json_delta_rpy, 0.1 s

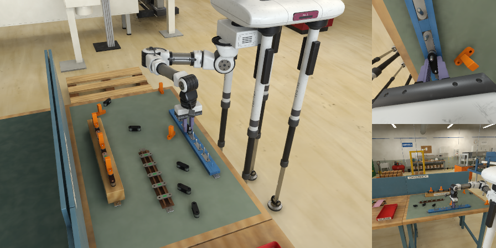R 532 249 893, 0 1 -100, 100 -1 0, 17. Base. Camera 990 1348 1738, -31 -76 -57, -93 37 1

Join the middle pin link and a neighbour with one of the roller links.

{"arm": {"position": {"x": -0.1, "y": -0.2, "z": -0.7}, "grip": 0.00}}
